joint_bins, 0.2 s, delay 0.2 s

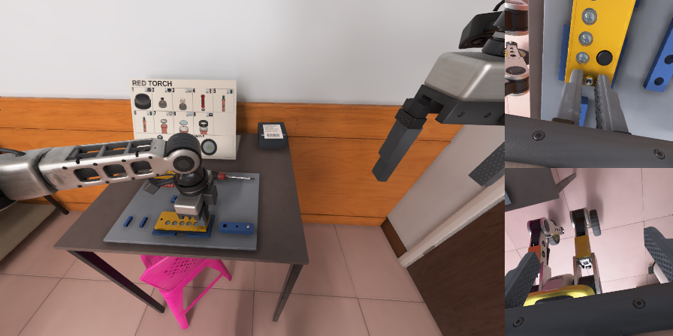R joints 129 57 -92 123 -55 103 -110, 301 -205 314, 0 0 -100, 0 -100 0, 110. L joints 76 44 -87 114 78 -88 158, 386 150 53, 0 0 -100, 100 -4 0, 15. Torso joints 380. Base. Camera 124 5 461, 75 5 -66, 6 -100 0

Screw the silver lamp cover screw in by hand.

128 128 128 128 128 128 128 255 128 128 128 128 128 128 129 0 128 128 128 128
